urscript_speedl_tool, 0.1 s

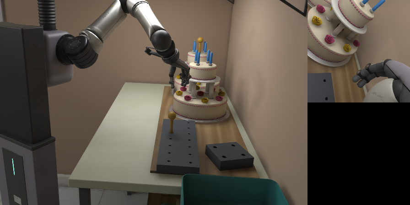R 105 328 1178, 0 100 1, 83 -1 56, 39, tips 13 13 104, 20 65 105, 6 66 105, -8 34 55. Base. Camera 547, 1 32 95, 100 -3 0

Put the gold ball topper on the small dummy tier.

speedl(in_tool([-0.053, -0.073, 0.149, 0.02, 0.00, 0.13]), a=5)
rq_move(131)
set_thumb([0.000, 0.000, 0.000])
set_index([0.000, 0.000, 0.000])
set_middle([0.000, 0.000, 0.000])
set_ring([0.000, 0.000, 0.000])
set_base([0.000, 0.000, 0.00])
